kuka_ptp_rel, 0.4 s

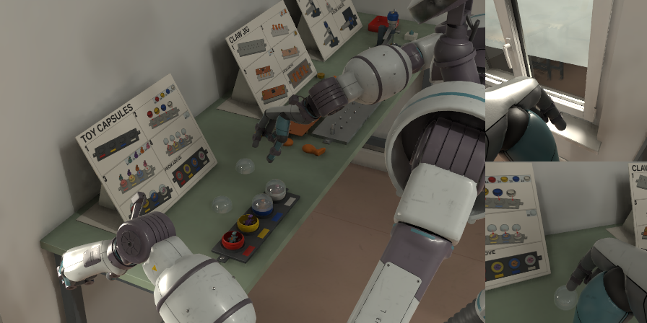R joints 64 72 -66 131 20 -66 120, 618 -282 105, 30 38 -87, 78 -63 0, 43, tips 22 15 153, 21 101 155, 9 54 92. L joints 32 43 0 114 31 -74 65, 716 401 137, 30 -39 -87, -79 -62 0, 40, tips 22 -17 153, 22 -99 155, 8 -54 92. Torso joints 481. Camera -47 1286 1113, 36 -77 -53, -91 -42 -1

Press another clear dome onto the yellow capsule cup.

R: PTP_REL {A1 -0.31, A2 -2.85, A3 0.68, A4 -3.77, A5 -1.29, A6 -10.75, A7 10.17}
L: PTP_REL {A1 -0.25, A2 -0.04, A3 0.00, A4 -0.07, A5 -0.05, A6 0.17, A7 -0.03}
L: GRIP(39.6)
SET_torso({t1 1.3})
